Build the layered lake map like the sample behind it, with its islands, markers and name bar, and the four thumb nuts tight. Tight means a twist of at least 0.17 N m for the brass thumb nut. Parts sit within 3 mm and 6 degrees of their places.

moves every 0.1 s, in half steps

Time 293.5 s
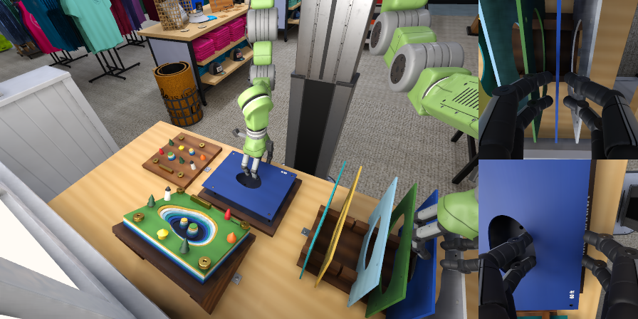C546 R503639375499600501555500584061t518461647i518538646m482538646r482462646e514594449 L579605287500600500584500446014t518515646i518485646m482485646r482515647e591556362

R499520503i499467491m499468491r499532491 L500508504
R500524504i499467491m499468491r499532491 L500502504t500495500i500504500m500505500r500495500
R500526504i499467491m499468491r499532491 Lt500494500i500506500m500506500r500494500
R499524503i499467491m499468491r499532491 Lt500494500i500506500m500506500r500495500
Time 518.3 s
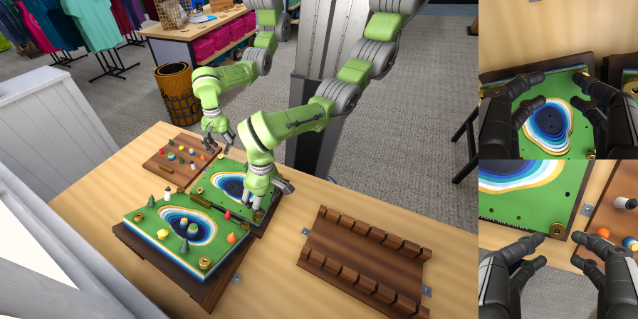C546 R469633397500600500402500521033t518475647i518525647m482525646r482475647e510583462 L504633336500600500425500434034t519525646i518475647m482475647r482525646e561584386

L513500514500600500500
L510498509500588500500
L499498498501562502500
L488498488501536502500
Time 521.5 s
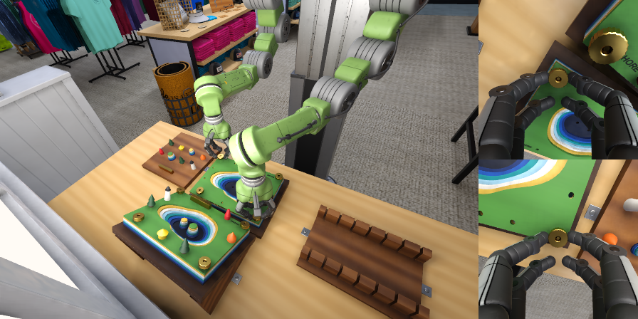C546 R470639397500600500402500520021t518482647i518519647m482513645r482488645e510586462 L499639332500600500400500496021t519518646i518482646m482488645r482513645e557581383

R516500502 L516498502
R524500505t500502499i500495498m500501500r500498500 L523500503t500494499i500506499m500501500r500499500
R529500507m500502501 L528500505500500500500t500490497i500507498m500504499r500495499
R533500505t500499500i500493498r500498501 L535500504t500488496i500509496m500506497r500493497
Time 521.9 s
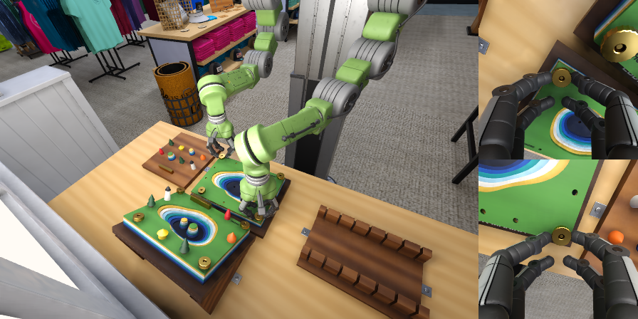C546 R473639397500600500402500521022t518485646i518523647m482514645r482486645e512586464 L502639333500600500400500497020t519521647i518485646m482489644r482511645e560583384

R534500502t500498501i500494499m500504501r500496501 L535500504
R532500503i500493499m500503501 L532500503t500490497i500507497m500502499r500499499
R528500503i500491499 L528500503t500491497i500506498m500499501
R523500503i500489498 L521500502i500505498m500498501r500503501
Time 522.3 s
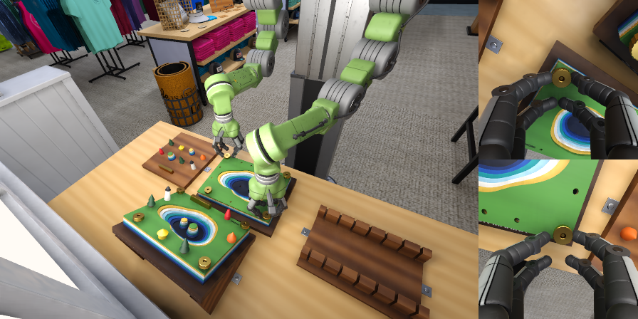C546 R478639398500600500402500521026t518483647i518524648m482517646r482483646e513586466 L507639333500600500400499497020t519521647i518485645m482492643r482509643e564585386

R519500503i500488497 L516500502m500498501
Ri500487497 Lt500492497i500505498m500498501
Ri500487496 Lt500491497i500506498m500499500
Ri500486496 Lt500489496i500509497m500503499r500497499
Ri500486496 Lt500487496i500511496m500506498r500494498
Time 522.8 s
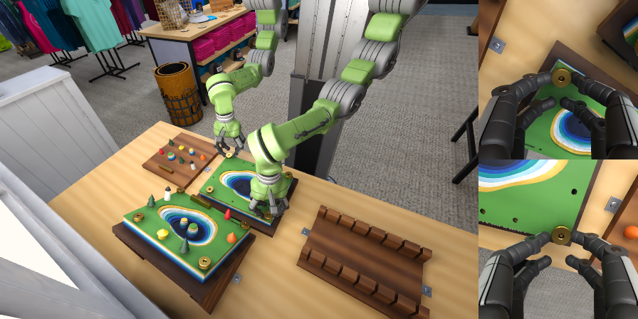C546 R479639398500600500402500521023t518483647i518522648m482517646r482482646e514586467 L508639333500600500400500497020t519521647i518485645m482491643r482509643e564585386

Ri500485495 Lt500486495i500512495m500506497
R511500500i500484495 L508500503t500487496
R513500499 L510500502t500489496i500509497m500501500r500499500
R514500498i500483494 L512500503t500490497i500507498m500499501r500501501
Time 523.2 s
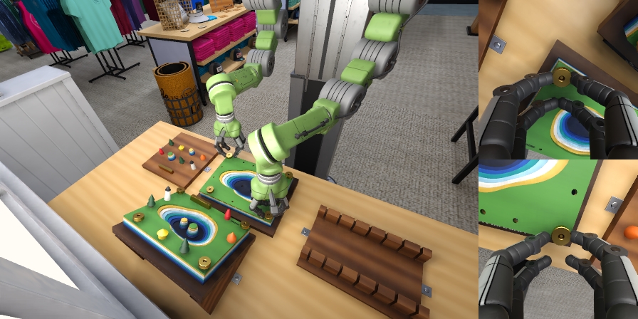C546 R479639398500600500402500521022t518483647i518520647m482517646r482482646e514586467 L508639333500600500400500497014t519519646i518489644m482494642r482507642e565585387

R516500497 L514500502i500504499m500497502r500503501
R514498498i500484495 L512500503t500494499i500502500m500496502r500505502
R512500497 L510500502t499496499i500499500m500495502r500505502
R507498497 Li500499500m500495502r500505502
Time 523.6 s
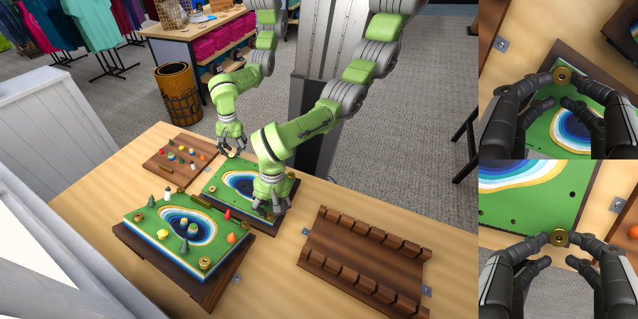C546 R480639397500600500402500521019t518482647i518518647m482517646r482482646e514587467 L510639334500600500400500497017t519519647i518487645m482490644r482511644e566585387

R505498498i500486495 L503500503t499496499i500498501m500495502r500504502
R504500498 L501502502t500497499m500496501r500504501
R503500497
L503500501m500498500
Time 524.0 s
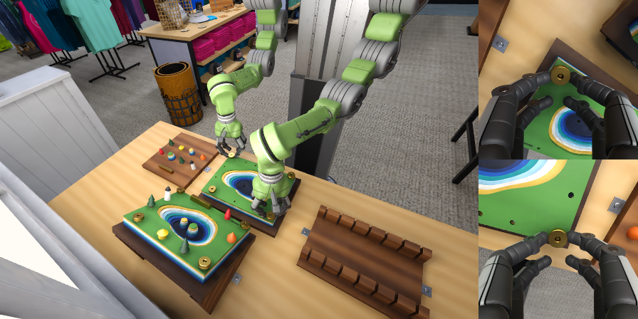C546 R480639397500600500402500521020t518481647i518517647m482517646r482482646e514586466 L509639334500600500400500497020t518520647i518484647m482486646r482515646e565585387

Li500500499r500502500
Rt501502499 Li500502499r500501500
Rt501503499 Lt500495499i500506498m500503499r500497499
Ri500487495 Lm500504499r500496499
R505498498 Lt500499500i500502500m500501500r500499500
Lt500501500i500499500m500498501r500502501
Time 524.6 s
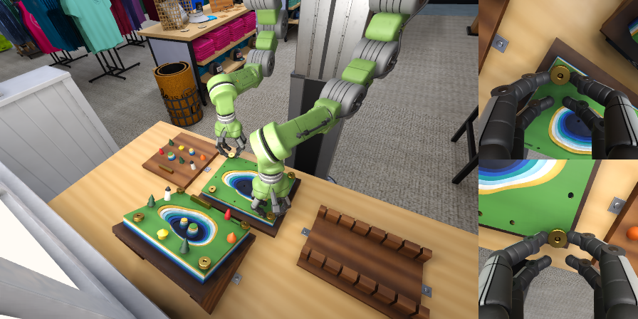C546 R480639397500600500402500521020t519481647i518517647m482517646r482482646e513586466 L509639334500600500400500496021t519520647i518483647m482487645r482514645e565585387

Rt500504499 Lt500502500i500498500m500496501r500504501
Lt500502500i500497500m500495501r500505501
L504500498t500503500i500497500m500495500r500505500
Rt500504499 L503500497t500506500i500494500m500493500r500506500
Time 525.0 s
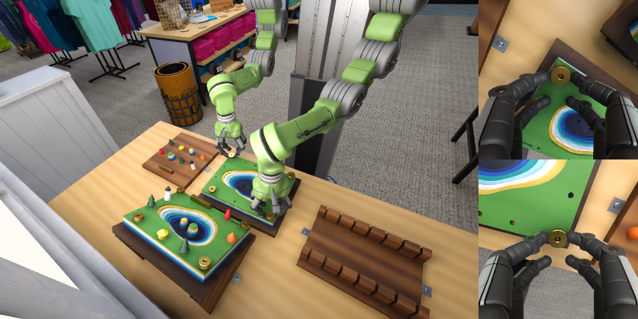C546 R480639397500600500402500521020t519481647i518517647m482517646r482482646e513586466 L509639334500600500400500496026t519522647i518480647m482482646r482519646e565585387

Rt500505499 L500500496m500493500r500506500
L498500495500498500500t500505499i500496500
L497500497500478500500
Ri500487495 L495500498500454500500
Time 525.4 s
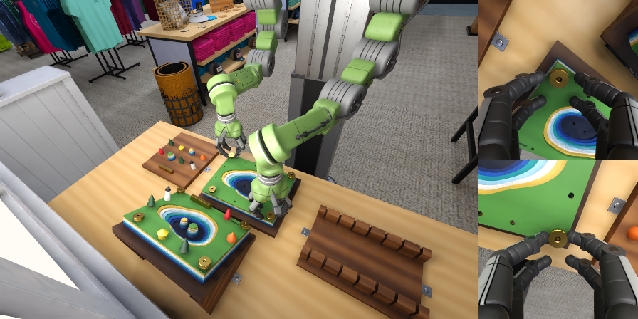C546 R480639397500600500402500521020t519482647i518517647m482517646r482482646e513586466 L509639333500600500401500485036t519528646i518476647m482476646r482524646e564585386

Rt500505498 L492500497500426500500t500498500
L489500494500406500500m500499501r500502501
L490500491500396500500
Ri500489495 L489500494501392502500
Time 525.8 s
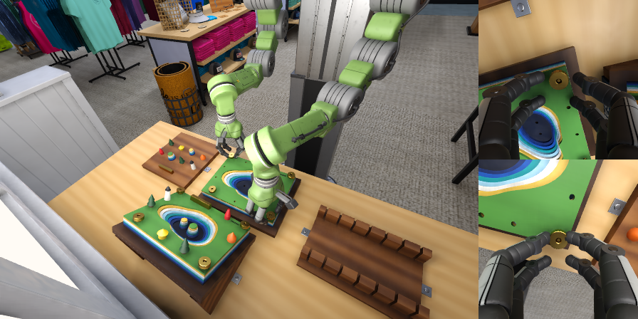C546 R480639397500600500402500521015t519485646i518515646m482517646r482482646e513586466 L506639331500600500433500426035t519526646i518475646m482474647r482525647e562585384

Rt500501500i500490496 L491500489500392500500
Rt499500500 L494500487500392500500m500501500
Rt500499500i500491497 L500500485500392500500
Ri500492497 L503500483500392500500
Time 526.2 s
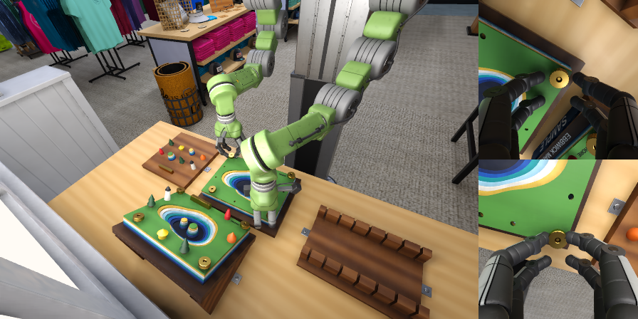C546 R480639397500600500402500521016t518483646i518515645m482517646r482482646e513586466 L505639328500600501506501400034t519525646i518475646m482474647r482525647e560586381

Ri500492497 L508500483499392498500
Ri500492498 L511500484499394498500
Rt500501500i500492498 L511500486497394499500m500501500
Ri500492498 L513500490498392501500
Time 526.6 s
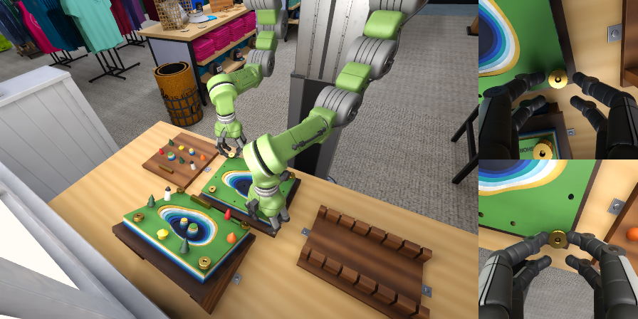C546 R480639397500600500402500521019t518482646i518517646m482517646r482482646e513586466 L506639325500600500568500427034t519525646i518476646m482475647r482525647e560587379

Ri500492498 L516500493500392500500
R504500500500502500500 L519500494500392500500i500499501
R505500502500510500500e499504498 L518498496500392500500e509502500
R507500501500522500500e499506498 L518500501500392500500
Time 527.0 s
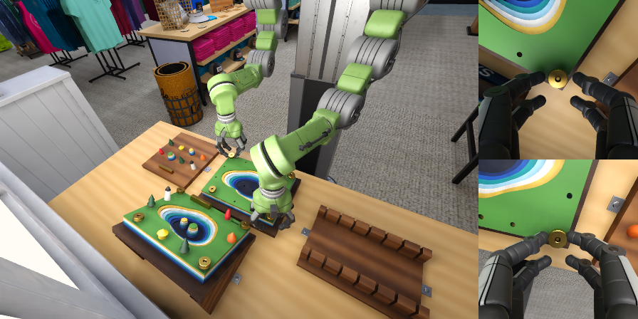C546 R480639397500600500403500526020t518481647i518517647m482517646r482482646e514587466 L509639324500600500600500508034t519525646i518475647m482475647r482525647e562588379

R509502500500536500500t500503499 L518500505499394498500
R511502500500548500500 L519500509499394498500
R513500499500552500500t500504499 L516498511500392500500
R510500498500554500500t500501500i500495498 L513498514500396500500t500501501i500504500m500503500r500496500
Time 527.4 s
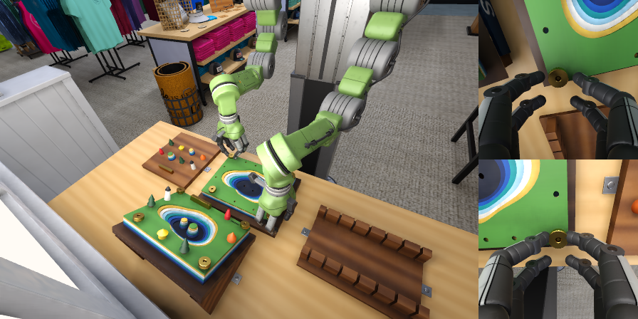C546 R482639396499600500418499557016t518484646i518515646m482517646r482482646e514589466 L513639325500600500565500576035t518526646i518475647m482475647r482525647e564592381

R509500496499554498500 L510498513500414500500i500506500m500505500r500494500
R509498496499552498500 L505498511500438500500t500501500i500506500m500505500
R509498496500542500500i500496498 L504500505500466500500i500505500m500505500r500495500
R507500497500530500500t500500499i500496499 Lt500495499i500505498m500504499r500495498
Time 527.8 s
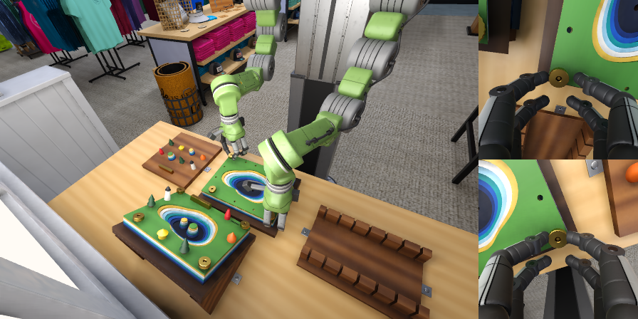C546 R483639395499600500442500581017t518483647i518516646m482517646r482482646e514590465 L514639327500600500531500595030t518527647i518481647m482481647r482519647e565594382

R505500498500516500500t500499500 Lt500489497i500513495m500512496r500487495
R504498500t500499500i500497499 L501498502500500500500t500482495i500522490m500520491r500479491
Ri500497499 Lt500482493i500526487m500523488r500477489
L502498504m500516492r500484492
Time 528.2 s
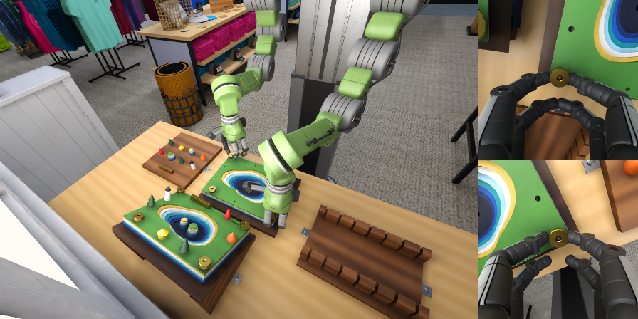C546 R483639395499600500446500584019t518482646i518517646m482517646r482482646e514591465 L514639326500600500531500595019t518518645i518484645m482494641r482505641e565594382

Lt500483493i500528487m500515493r500486493
Lt500484494m500514494
Ri500498499m500498500r500502500 L499498503500506500500t500485495i500525489m500512495r500488495
Rt500505498i500492497m500493498r500507498 L500496500500524500500t500489496i500521492m500508497r500492497
Rt500515494i500478491m500480491r500520492 L498496496501550502500t500492497i500516494m500503499r500497499
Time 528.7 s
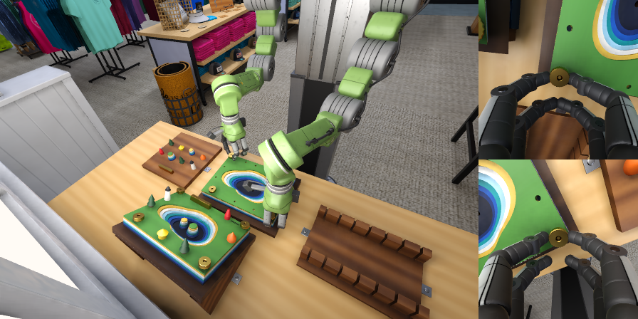C546 R483639395499600500446500584021t518482646i518519647m482515646r482484646e514591465 L514639326500600500537500593019t518518645i518484646m482494642r482505642e565593382

Rt500523489i500466482m500470483r500530484 L493498494501580502500t500495499i500512496m500500501r500501501
R503498501500502500500t500523489i500463480m500473484r500526485 L489498494500602500500t500497499i500509497m500497501r500503501
R503498501500510500500i500464482m500480489r500520489 L487498495500614500500t500499500i500507498m500495502r500505502
R504498498500520500500t500521491i500467484m500482491r500518491 L485498496500616500500i500506498m500495502r500505502
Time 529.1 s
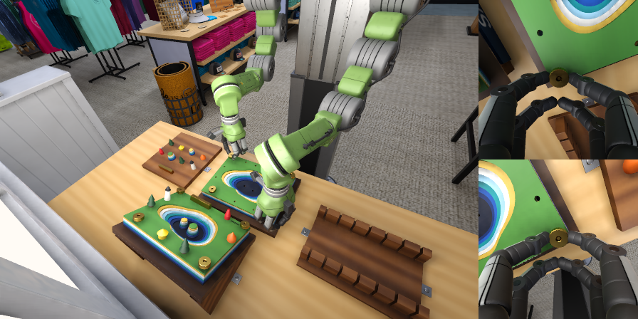C546 R483639395500600500448500586011t518487645i518514645m482503641r482496641e513591465 L511639324500600500587500549018t518518645i518484646m482491644r482508643e563591380

R505498496500532500500t500516493i500473487m500486493r500515492 L485500500501616502500i500505499e489478494
R505498496500542500500t500513494i500477489m500490495r500511494 L486500502501616502500i500504499m500497501r500503501
R504498494500546500500t500510496i500482492m500494497r500507496 L486498504498616501500t500500501i500503500r500502501
R504500494500544500500t500507497i500486494m500498499r500503498 L488500508498612501500t500501501i500503500m500498501r500502501
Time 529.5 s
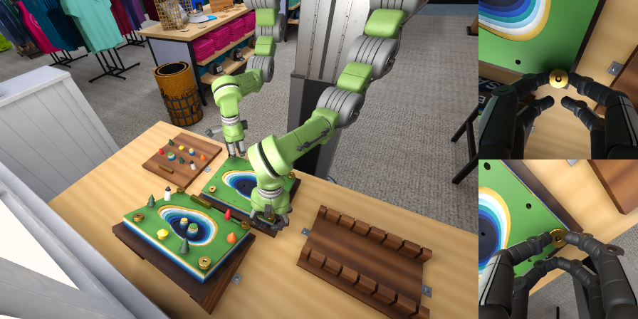C546 R483639394500600500474500597012t518486645i518514646m482503641r482495642e513592464 L508639324500600500595500468018t518518646i518484646m482487645r482512645e561587379

R505500496500536500500t500507498i500487496m500499501r500502500 L491500509500592500500i500502500m500498501
R503500497500526500500t500506498i500489496m500501501r500500501 L494500507500566500500i500499500m500496501r500504501
R502502499500516500500t500507498m500499500r500501500 L497500503500536500500t500499500
Rt500506498i500491497m500501500r500500501
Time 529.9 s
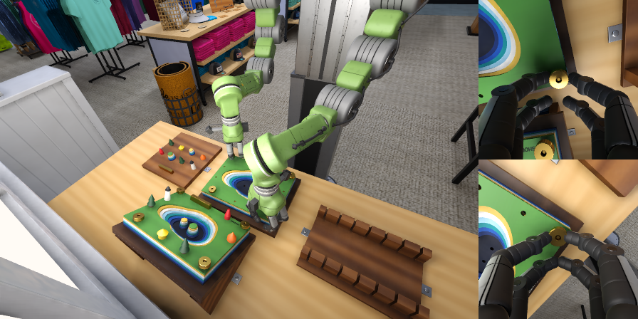C546 R484639393500600500495500600013t518486646i518515646m482505643r482494643e513592463 L506639325500600500567500426021t518519647i518483647m482484646r482515646e560586380

Rt500504499i500492498m500502501r500498501 Lr500502500
Rt500503500i500494499m500504502r500497502
R501504502499498498500t500502500i500496499m500503501r500497501 L503500501499500503500i500500499r500501500
R500504500500498491500t500501500i500499500 L503500501494500507500t500501500i500499500m500498500r500502500
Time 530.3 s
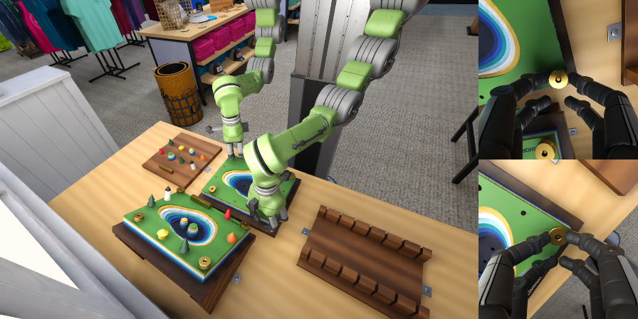C546 R484639393500600500495500600014t518485646i518515646m482508644r482491645e513593463 L506639325500600500566500425021t518519647i518482647m482483646r482517646e560586380

R500500500500500485500t500499500i500501500m500502500r500498500 L503500501490500511500t500503500i500496500m500495500r500505500
Rt500498500i500502500m500504500r500496500 Lt500505500i500495500m500494500r500506500
R501500502500500496500t500497500i500503500m500504500r500495500 Li500494500m500495500r500505500
Rt500496499i500504500m500504500r500495500 Li500494501
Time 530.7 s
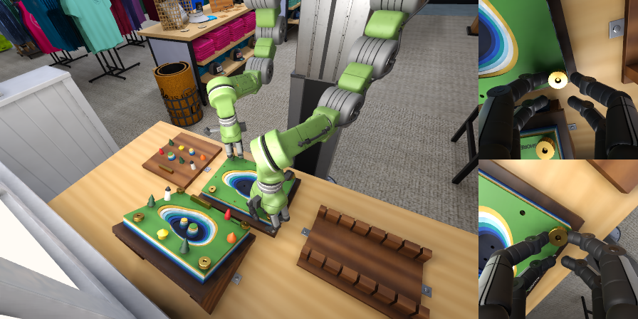C546 R484639393507600500495500600018t518483646i518517646m482512644r482488645e512592462 L506639325495600496566500425027t518523647i518480645m482478647r482522646e563589382

Rt500493500i500507500m500507501r500492501 L502502499498494501500i500494501
Rt500492500i500509500m500509501r500492501 L504502498498476501500i500494502
Rt500496501i500509501m500508502r500493501 L505502498500454500500i500494502
Rt500498501i500503501m500506502r500495501 L509502496500424500500i500493502
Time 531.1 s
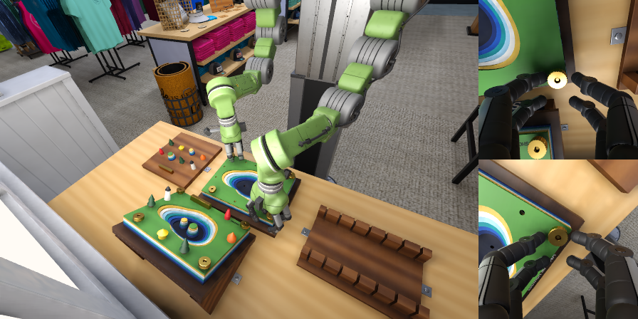C546 R484639393507600500495500600033t518476646i518525646m482520645r482480646e512592462 L507639325495600495578500437030t518524647i518478645m482476647r482523646e563589382

R498500501i500499500 L513502494500400500500i500493502
L516502497500390500500i500494502
R498502501500498500500t500499500i500498500m500501500r500499500 L517502499499388498500
R499502503500490500500m500501500 L516502502499388498500i500495502
